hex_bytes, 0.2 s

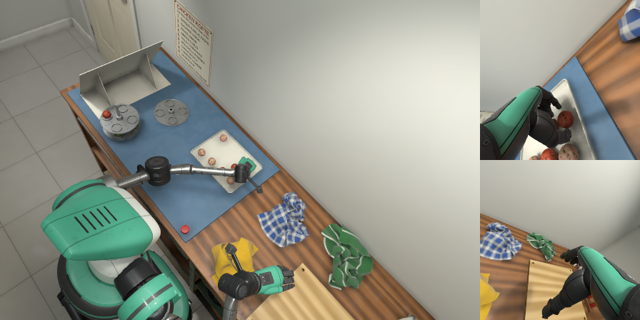R 237 1050 202, 23 97 6, 93 -24 28, 96, tips 15 -12 123, 21 106 124, 4 106 125, -13 107 122, -28 104 102. L 189 1305 710, -20 97 16, -62 0 -79, 29, tips 15 -16 124, 15 -77 125, 7 -44 74, -10 -40 66, -21 -40 60. Base. Camera 1354, 11 85 51, 99 -13 0

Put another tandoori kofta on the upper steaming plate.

8008008008008008000008008008008008008008008008008008008008008008008117FC8408118177FBC0B8017E980180082A800800800800800800800800800800800800800
